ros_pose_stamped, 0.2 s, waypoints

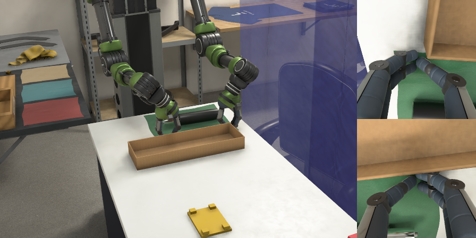R 583 -135 804, 0 0 -100, -14 -99 0, 0, tips 0 -8 146, 12 7 147, -12 8 147. L 615 116 804, 0 1 -100, -14 -99 -1, 0, tips 0 8 146, 12 -6 147, -12 -6 147. Base. Camera 2054 -730 1604, -83 36 -42, 42 91 -5
right_pose: {position: {x: 0.5829, y: -0.1351, z: 0.8038}, orientation: {x: 0.997, y: -0.072, z: 0.000, w: 0.002}}
right_gripper: {position: 0.0000}
right_thumb: {thumb_x: 0.0000, thumb_y: -0.0082, thumb_z: 0.1457}
right_index: {index_x: 0.0115, index_y: 0.0072, index_z: 0.1471}
right_middle: {middle_x: -0.0115, middle_y: 0.0078, middle_z: 0.1468}
left_pose: {position: {x: 0.6149, y: 0.1164, z: 0.8042}, orientation: {x: -0.998, y: 0.069, z: -0.001, w: 0.003}}
left_gripper: {position: 0.0000}
left_thumb: {thumb_x: 0.0000, thumb_y: 0.0082, thumb_z: 0.1456}
left_index: {index_x: 0.0115, index_y: -0.0062, index_z: 0.1471}
left_middle: {middle_x: -0.0115, middle_y: -0.0062, middle_z: 0.1471}
base: {forward: 0.0000, left: 0.0000, turn_left: 0.000}

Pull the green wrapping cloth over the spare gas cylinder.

right_pose: {position: {x: 0.5835, y: -0.1320, z: 0.8040}, orientation: {x: 0.997, y: -0.072, z: 0.000, w: 0.001}}
right_thumb: {thumb_x: 0.0000, thumb_y: -0.0022, thumb_z: 0.1427}
right_index: {index_x: 0.0115, index_y: 0.0022, index_z: 0.1451}
right_middle: {middle_x: -0.0115, middle_y: 0.0028, middle_z: 0.1448}
left_pose: {position: {x: 0.6143, y: 0.1136, z: 0.8043}, orientation: {x: -0.998, y: 0.069, z: -0.001, w: 0.002}}
left_gripper: {position: 0.0001}
left_thumb: {thumb_x: 0.0000, thumb_y: 0.0012, thumb_z: 0.1426}
left_index: {index_x: 0.0115, index_y: -0.0002, index_z: 0.1441}
left_middle: {middle_x: -0.0115, middle_y: -0.0002, middle_z: 0.1441}
